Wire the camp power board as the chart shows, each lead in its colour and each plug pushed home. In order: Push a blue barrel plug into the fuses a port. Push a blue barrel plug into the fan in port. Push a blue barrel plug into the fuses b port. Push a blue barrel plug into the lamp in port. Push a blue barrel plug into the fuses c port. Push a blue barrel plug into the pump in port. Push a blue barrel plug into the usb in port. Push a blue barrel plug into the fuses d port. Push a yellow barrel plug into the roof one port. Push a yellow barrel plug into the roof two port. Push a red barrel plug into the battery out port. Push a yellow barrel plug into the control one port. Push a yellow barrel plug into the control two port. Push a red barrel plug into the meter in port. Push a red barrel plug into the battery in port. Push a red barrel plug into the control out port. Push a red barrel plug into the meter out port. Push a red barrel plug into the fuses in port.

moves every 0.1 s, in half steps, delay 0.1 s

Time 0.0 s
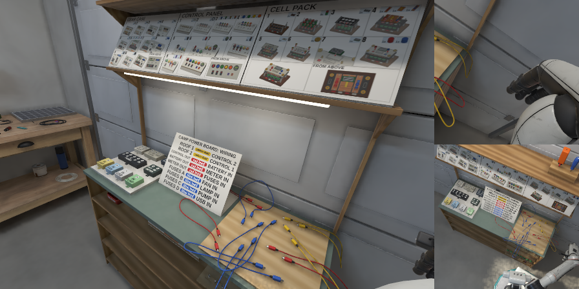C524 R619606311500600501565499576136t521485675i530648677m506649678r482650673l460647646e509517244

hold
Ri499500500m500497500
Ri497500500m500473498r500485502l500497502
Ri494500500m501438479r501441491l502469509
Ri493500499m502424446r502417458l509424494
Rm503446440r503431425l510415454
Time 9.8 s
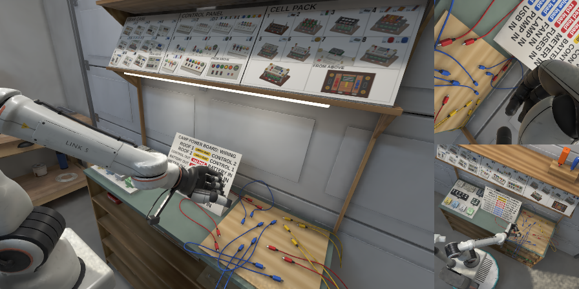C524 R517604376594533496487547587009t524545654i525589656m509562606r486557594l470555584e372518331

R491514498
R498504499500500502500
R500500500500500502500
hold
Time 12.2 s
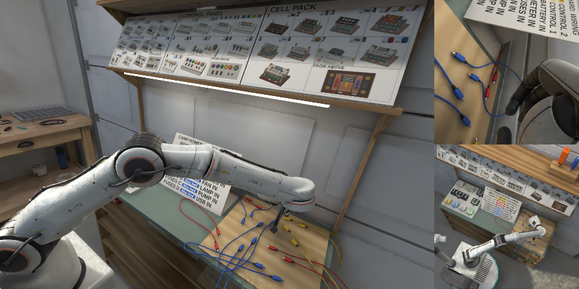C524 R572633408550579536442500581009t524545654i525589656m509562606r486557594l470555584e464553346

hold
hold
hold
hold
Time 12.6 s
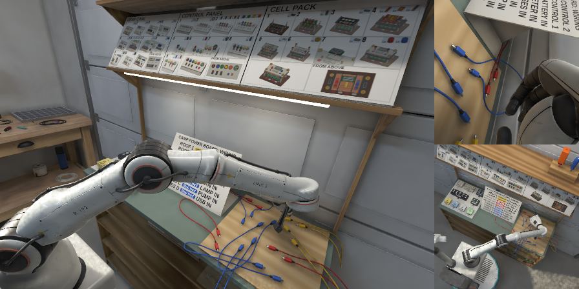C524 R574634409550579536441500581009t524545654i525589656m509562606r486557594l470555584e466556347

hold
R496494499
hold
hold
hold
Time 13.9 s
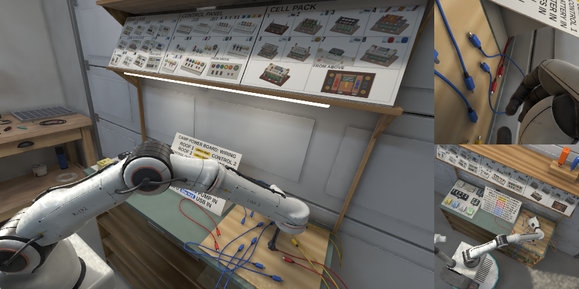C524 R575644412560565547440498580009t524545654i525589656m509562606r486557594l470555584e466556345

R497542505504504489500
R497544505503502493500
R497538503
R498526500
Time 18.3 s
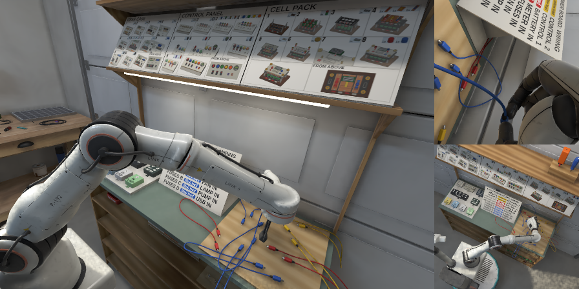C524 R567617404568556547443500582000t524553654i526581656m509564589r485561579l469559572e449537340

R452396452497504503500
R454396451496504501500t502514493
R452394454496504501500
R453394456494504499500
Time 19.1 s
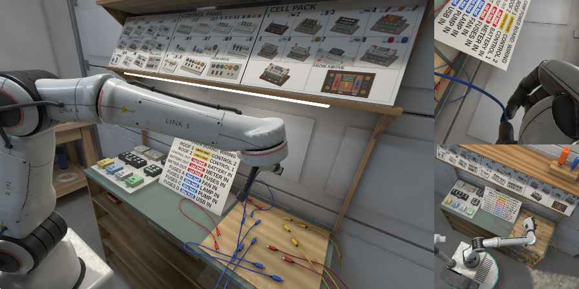C524 R547571384572557539448506585000t524553654i526581656m509564589r485561579l469559572e418520335

R467380489492500492500
R469380501493500489500
R469382515491498488500
R462390529491496490500t502512494i502488493
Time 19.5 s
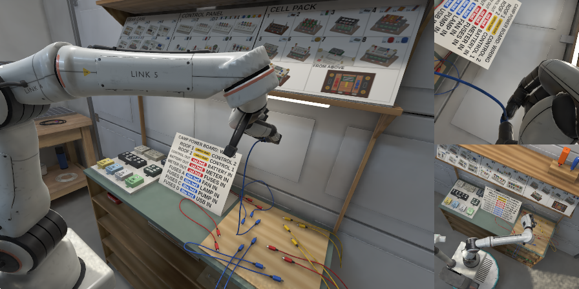C524 R540544382576554536450514585000t524553654i526581656m509564589r485561579l469559572e408517335

R447404545492494494500t502513494i502486493
R431418557493490496500t502514493i502486492
R418436564494490499500t502510496i502490495
R409452566495490503500t502511495i502488494
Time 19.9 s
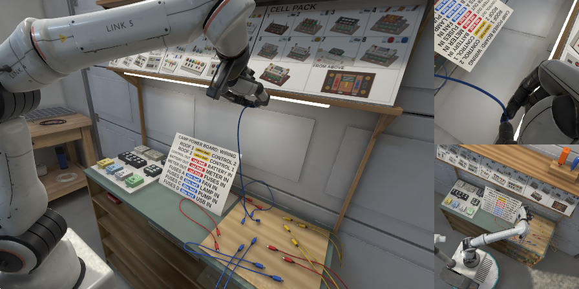C524 R529523391578552536447523582000t524553654i526581656m509564589r485561579l469559572e403517337

R404466565496488507500t503513494i503487493
R402478564498488511500t503514493i503486492
R399492562499490515500
R397504561500492518500
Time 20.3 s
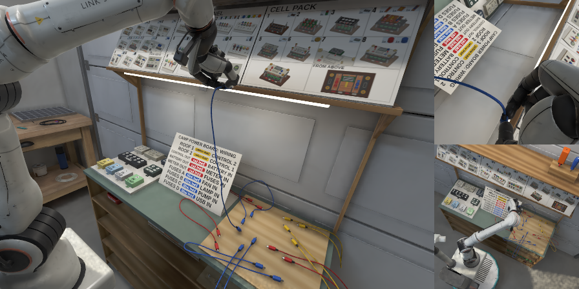C524 R508515405573556539440524577000t525553654i527581657m509564589r485561579l469559572e394516336

R399518558501494522500
R404530555502494524500
R413536551502496526500
R429536541502496524500
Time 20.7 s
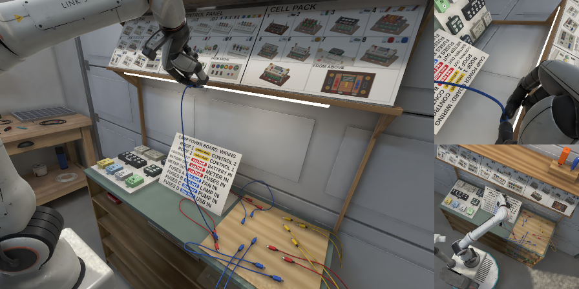C524 R485519418563566541435516574000t525553654i527581656m509564589r485561579l469559572e385516333

R460522524502496516500
R489508507
hold
Rt502510496i501490495
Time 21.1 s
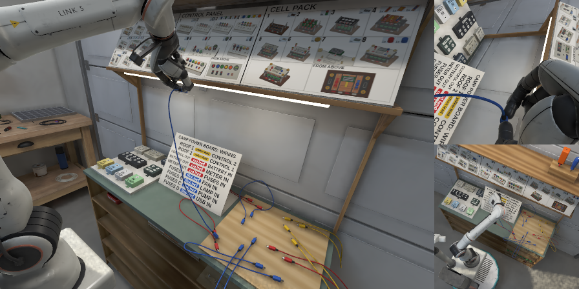C524 R474524423555572542433509574000t525553654i527581656m509564589r485561579l469559572e383517331

Rt502506498i500494497r500501499
hold
R500502500
R502502500t501506497
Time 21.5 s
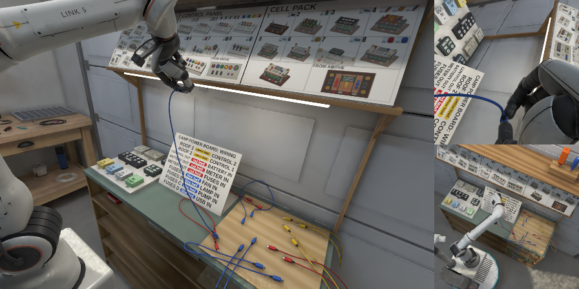C524 R475524423554572543432508573000t525553654i526581656m509564589r486561579l469559572e383516331

hold
hold
hold
hold
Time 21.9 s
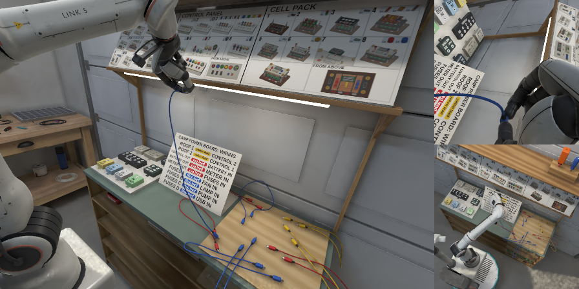C524 R475525423554572543432508573000t525552654i526581656m509564589r486561579l469559572e383516331

R494502501500500502500
R467520518500500510500
R436538535499502521500
R420550545499502529500t501507497i501493496
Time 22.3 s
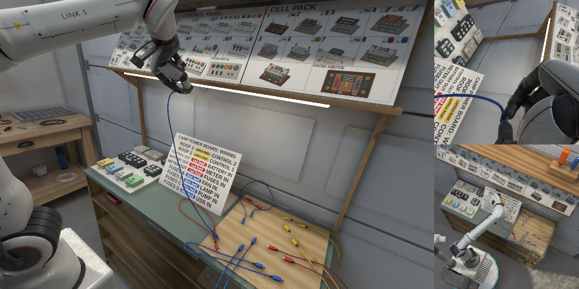C524 R472527425552574543432505573000t525552654i526581656m509564589r486561579l469559572e382517330

R417556548499502531500t501509496i501491495
R419562548497500533500t501510496i501490495
R419562548496500534500t502512495i502489494
R419564550494500534500t502513494i503487493
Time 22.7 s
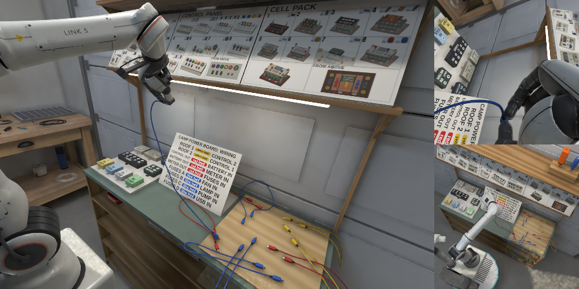C524 R453540435535585539434492575000t525553654i526580656m509564589r486561579l469559572e380517326

R419564550494502534500t502515493i503486492
R420566551492502535500
R422564553489502533500
R423566557487502532500
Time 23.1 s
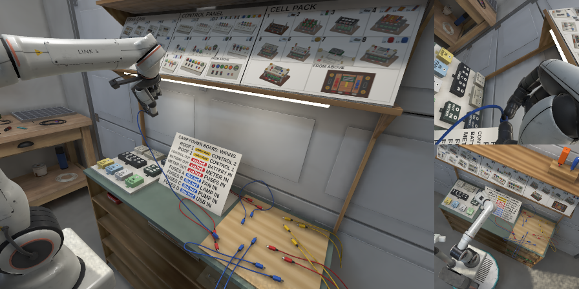C524 R434554446513594532439482577000t525553654i526581656m509564589r486561579l469559572e383517326

R425566556486502530500
R425568558484502530500
R426568560484504530500
R424570563484506528500
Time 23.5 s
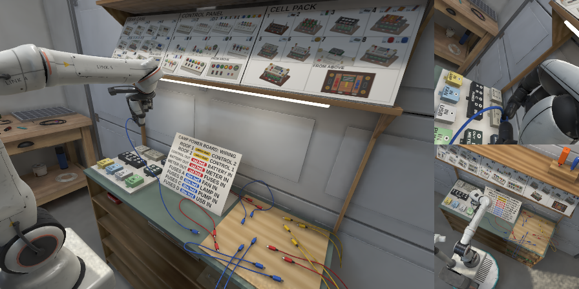C524 R416570457493598520445480581000t525553654i526581656m509564589r486561579l469559572e390516333

R424568561481506525500
R426568560481508523500
R426568560482508521500
R424568561482510521500
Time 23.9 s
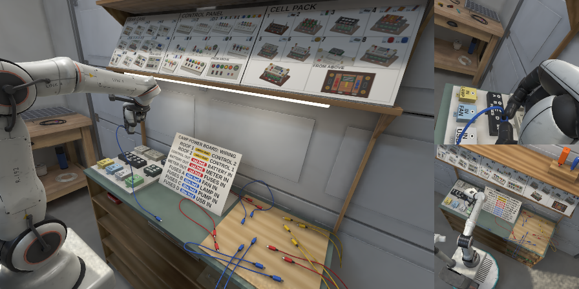C524 R398585470475597504452484586000t524553654i526581656m509564589r486561579l469559572e396517346

R426568560482510519500
R429568566483512516500
R434566569485514516500
R439566574487516513500
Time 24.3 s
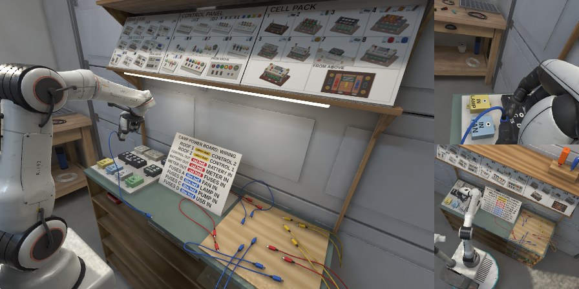C524 R381600484463592491460493591000t524553654i526581656m509564589r486561579l469559572e399521364

R449564580489516513500
R461560587491518512500
R473558595494522512500
R490550601496526511500
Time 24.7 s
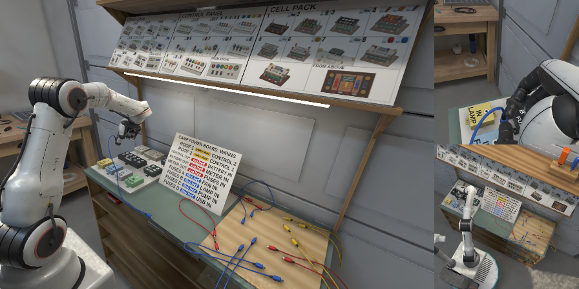C524 R368614501453587485470501595000t524553654i526581656m509564589r486561579l469559572e399530383

R505542603498528511500
R518536605502528510500
R523534601506526509500
R525532589507520504500
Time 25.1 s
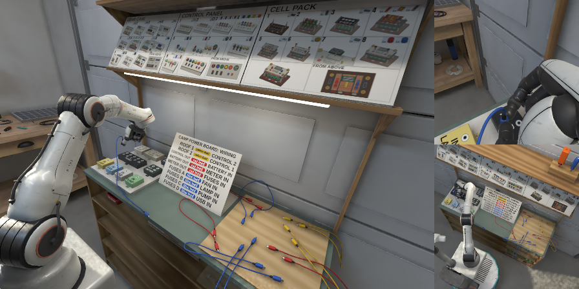C524 R367624524444582490487503599000t524553654i526581656m509564589r486561579l469559572e400543399

R521534575509514502500
R517536558
R513534538
R506518519
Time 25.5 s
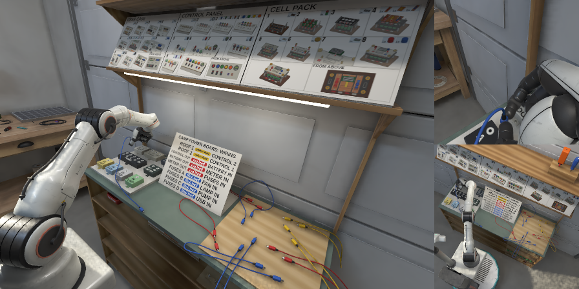C524 R371632541441581497496500600000t524553654i526581656m509564589r486561579l469559572e402557410

R503502505
hold
Rt502510495i501489494
R501498498502502500500t502506497i501494497
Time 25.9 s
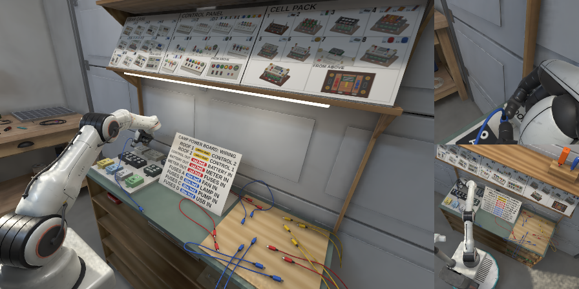C524 R372635544441581499497499600000t524553654i526581656m509564589r486561579l469559572e402560412

R501498498i501494497
hold
R498498499
R475502498502498501500
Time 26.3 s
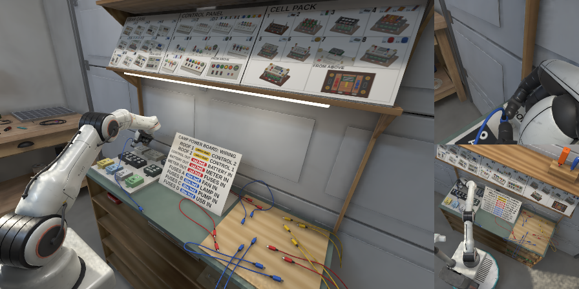C524 R372635544441581500498498600000t525552654i526581656m509564589r486561579l469559572e402559411

R450508495502496501500
R443524495500498502500t501508496i501492496
R456538498t501507497i501494497
R477542497499502502500t501508496i501492496
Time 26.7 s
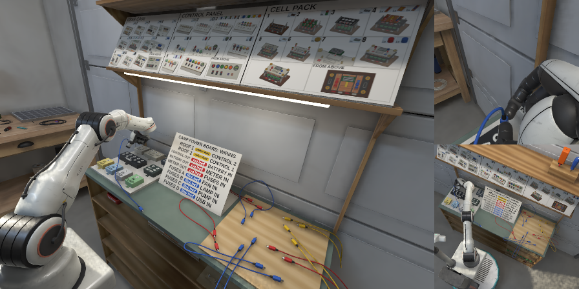C524 R363638544441580500496497600000t525552654i526581656m509564589r486561579l469559572e399559412

R493534497t501507497i501494497
R501522498t502508497i502492496
R501516498t501507498i501493497
R501512496t501507497
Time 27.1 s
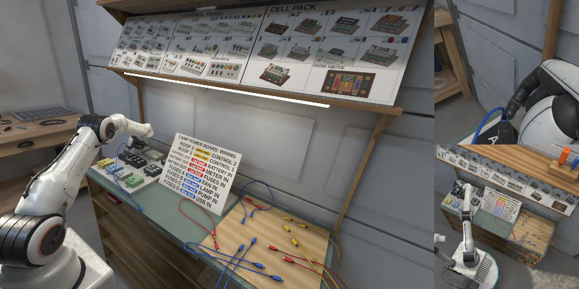C524 R360646544440580499497498600000t525553654i526581656m509564589r486561579l469559572e398562414

R499512496
Rt502509496i502491496
R497508497t502511495i502490495
Rt501513494i502489494
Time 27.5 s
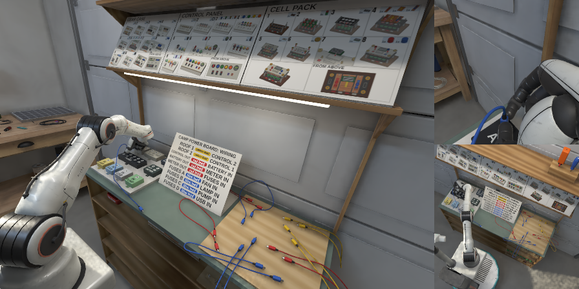C524 R360648544440580500497498600000t525552654i526580656m509564589r486561579l469559572e398563414

Rt501515493i502487493
R497506497t502516493i503486493
R499514496
R499522496
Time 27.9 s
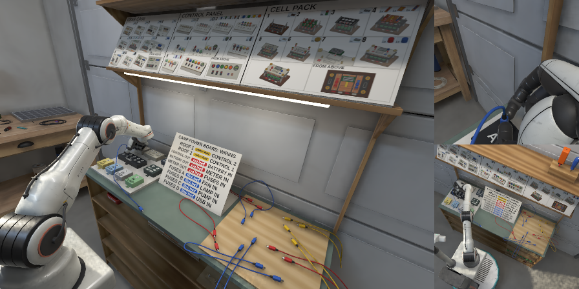C524 R360648544440580500497498600000t525552654i526580656m509564589r486561579l469559572e398563414

R497524497i501486492
R495524497
hold
hold
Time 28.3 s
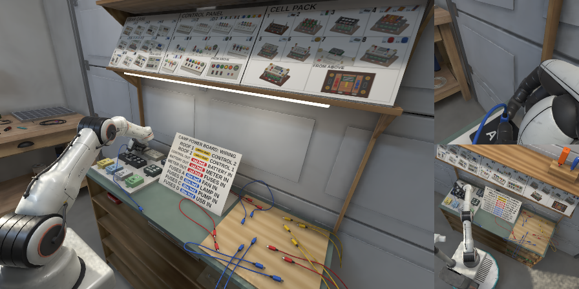C524 R360650544440580500497498600000t526552654i526580655m509564589r486561579l469559572e398564415

R499498496
R499492496
R499490496
Rt501513494i502490495
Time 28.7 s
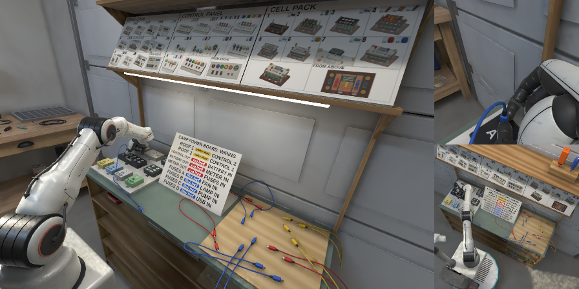C524 R360651544440580500497498600000t526552655i526580655m509564589r486561579l469559572e398564415

R499492496i502489495
Rt501515493i502488494
Rt502516491i503486492
Rt501513493i502488494
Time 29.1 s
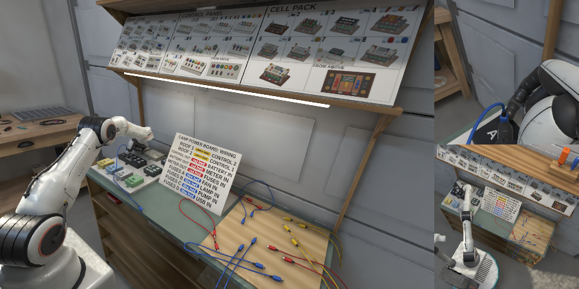C524 R360650544440580500497498600000t525552655i526580656m509564589r486561579l469559572e398564415

R500496498t501505498i501495498
R500498498t500499500i500501500
hold
R501496496t501498500i500502500
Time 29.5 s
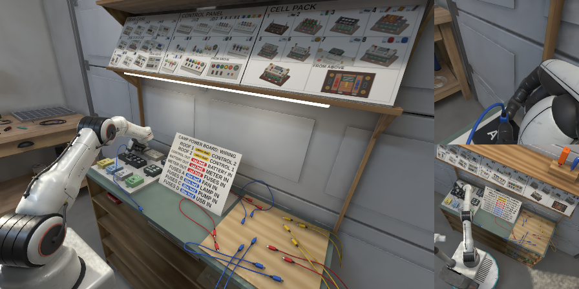C524 R360650544440580500497498600000t524551655i526581657m509564589r486561579l469559572e398564415

R497472497t501498500i500502500
R493446497t500497500i499503500
R495452497500500500500
R499484496i500502500m500499504r500499502l500499502
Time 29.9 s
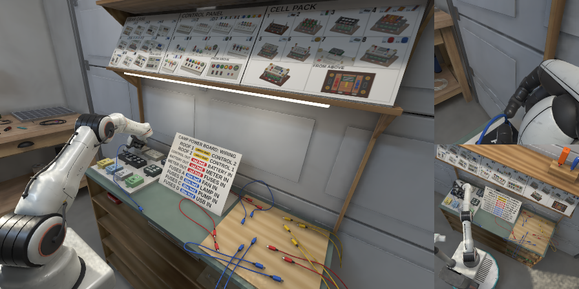C524 R359643544440580500497498600004t525548655i525584657m509564589r486561579l469559572e397561413

Rm500499508r501495505l501497507
Rm500499508r500499507l501498505
Rm500500509r500499505l501498508
Rm500500504r500499509
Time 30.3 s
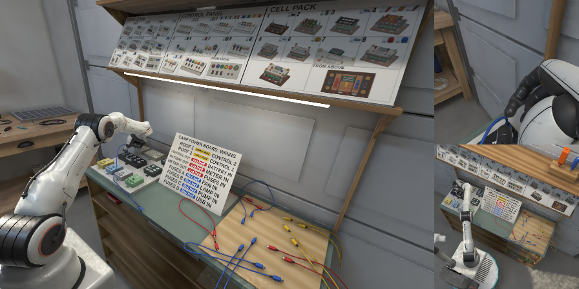C524 R359643544440580500497498600005t524547655i525586657m509563597r486559585l469557578e397561413

R501496496m500500503l501499506
R501494496m500500503r500498504l501500503
Rr500500502
Rm500500503
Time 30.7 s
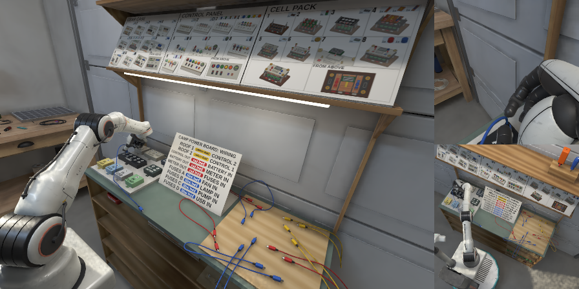C524 R359642543440580500497498600005t524547655i525586657m509563602r486556593l470556584e397561413

hold
Rm500499502
Rt500506499i500495500
hold
Ri500495500
Rt500503500i501495500
